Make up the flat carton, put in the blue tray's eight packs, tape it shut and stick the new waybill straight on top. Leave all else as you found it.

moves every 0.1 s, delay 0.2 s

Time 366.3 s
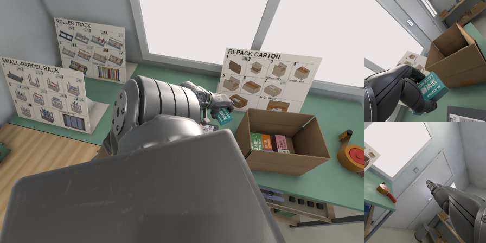C557 R625618180547577544556436552025t547587563i522621582m504629585r485622582l466604571e535569113 L537634349520597512408523469044t513490604i518433605m503433606r490433602l477426592e447615293 E575557

L590489473504524499500i500512499
L591494472504524500500t501475495e571504539
L590497472504524500500e571497538
L585498474504523500500t500477495i499511498m500508498e570492533
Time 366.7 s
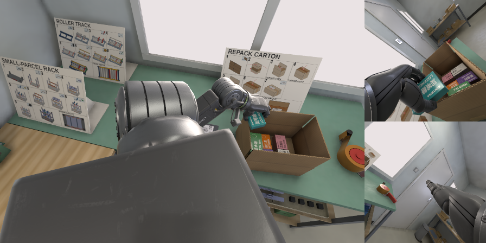C557 R625618180547577544556436552025t547587563i522621582m504629585r485622582l466604571e535569113 L564629340523597512403524494044t513490604i518433605m503433606r490433602l477426592e468621304 E575557

L562498481503517500500e552492521
Lt500478496
L513498496
hold
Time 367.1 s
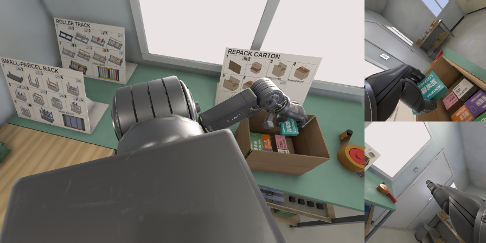C557 R625618180546577544556436552025t547587563i522621582m504629585r485622582l466604571e534569113 L588629332524596510404523517044t512490604i518433605m503433606r490433602l477426592e488620314 E575557

hold
hold
L500524501496501506500
L500547501492502512500
